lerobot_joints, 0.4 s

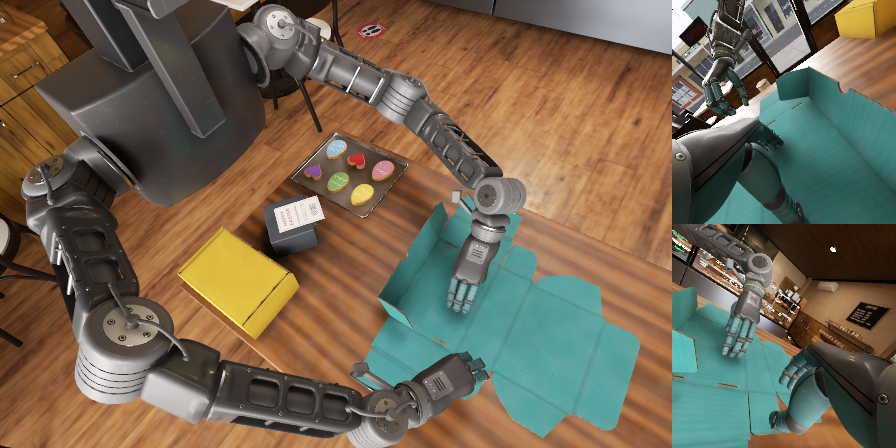R joints 93 20 -132 62 18 28 79, 676 -37 69, 14 33 -93, 38 85 36, 40, tips 15 20 124, 21 74 125, 4 74 125, -12 75 122. L joints 46 33 -48 76 82 -70 -57, 588 161 17, 2 0 -100, -17 99 0, 96, tips 15 12 123, 21 -106 124, 4 -106 126, -13 -107 122. Torso joints 323. Base. Camera 698 -240 839, -45 36 -82, 77 63 -14
{"right_j1.pos": 93.3, "right_j2.pos": 20.0, "right_j3.pos": -131.9, "right_j4.pos": 61.5, "right_j5.pos": 18.1, "right_j6.pos": 28.5, "right_j7.pos": 79.2, "right_grip.pos": 41, "right_thumb_x.pos": 14.9, "right_thumb_y.pos": 19.5, "right_thumb_z.pos": 124.0, "right_index_x.pos": 20.9, "right_index_y.pos": 74.2, "right_index_z.pos": 125.5, "right_middle_x.pos": 4.1, "right_middle_y.pos": 74.2, "right_middle_z.pos": 125.2, "right_ring_x.pos": -12.4, "right_ring_y.pos": 74.8, "right_ring_z.pos": 121.8, "left_j1.pos": 45.6, "left_j2.pos": 33.3, "left_j3.pos": -47.8, "left_j4.pos": 76.0, "left_j5.pos": 81.9, "left_j6.pos": -69.9, "left_j7.pos": -57.5, "left_grip.pos": 100, "left_thumb_x.pos": 15.4, "left_thumb_y.pos": 12.0, "left_thumb_z.pos": 123.1, "left_index_x.pos": 21.1, "left_index_y.pos": -106.0, "left_index_z.pos": 124.1, "left_middle_x.pos": 4.1, "left_middle_y.pos": -106.4, "left_middle_z.pos": 125.5, "left_ring_x.pos": -12.6, "left_ring_y.pos": -106.7, "left_ring_z.pos": 121.6, "t1.pos": 323.4, "forward.pos": 0.0, "left.pos": 0.0, "turn_left.pos": 0.0}

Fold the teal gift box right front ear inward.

{"right_j1.pos": 90.7, "right_j2.pos": 14.7, "right_j3.pos": -134.4, "right_j4.pos": 53.6, "right_j5.pos": 11.0, "right_j6.pos": 24.2, "right_j7.pos": 92.3, "right_grip.pos": 41, "right_thumb_x.pos": 14.7, "right_thumb_y.pos": 19.3, "right_thumb_z.pos": 124.1, "right_index_x.pos": 20.9, "right_index_y.pos": 74.3, "right_index_z.pos": 125.4, "right_middle_x.pos": 4.1, "right_middle_y.pos": 73.6, "right_middle_z.pos": 125.3, "right_ring_x.pos": -12.4, "right_ring_y.pos": 74.2, "right_ring_z.pos": 121.7, "left_j1.pos": 45.9, "left_j2.pos": 32.3, "left_j3.pos": -49.9, "left_j4.pos": 75.0, "left_j5.pos": 79.6, "left_j6.pos": -70.4, "left_j7.pos": -55.9, "left_grip.pos": 100, "left_thumb_x.pos": 15.7, "left_thumb_y.pos": 13.0, "left_thumb_z.pos": 123.0, "left_index_x.pos": 21.1, "left_index_y.pos": -105.7, "left_index_z.pos": 124.2, "left_middle_x.pos": 2.1, "left_middle_y.pos": -113.5, "left_middle_z.pos": 125.5, "left_ring_x.pos": -12.6, "left_ring_y.pos": -106.9, "left_ring_z.pos": 121.5, "t1.pos": 324.1, "forward.pos": 0.0, "left.pos": 0.0, "turn_left.pos": 0.0}
